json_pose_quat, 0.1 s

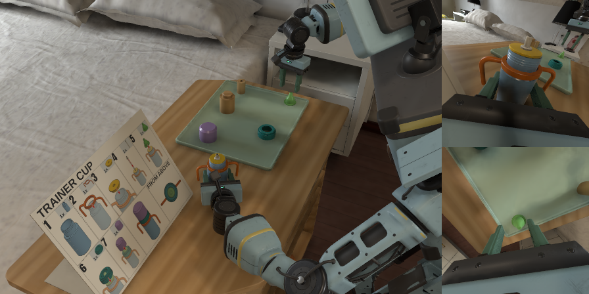R 383 -474 96, 0 0 -100, 89 -46 0, 50. L 564 -30 48, 28 -94 -18, -96 -29 0, 59. Base. Camera 383 963 996, 13 -76 -64, -99 -17 0
{"right": {"position": [0.383, -0.474, 0.096], "rotation": [0.001, -0.855, -0.518, -0.002], "gripper": 0.050}, "left": {"position": [0.564, -0.030, 0.048], "rotation": [0.381, 0.618, -0.458, 0.513], "gripper": 0.059}, "base": [0.000, 0.000, 0.000]}

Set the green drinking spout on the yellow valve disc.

{"right": {"position": [0.374, -0.497, 0.084], "rotation": [-0.003, -0.844, -0.536, 0.000]}, "left": {"position": [0.564, -0.030, 0.047], "rotation": [0.380, 0.618, -0.459, 0.513], "gripper": 0.049}}
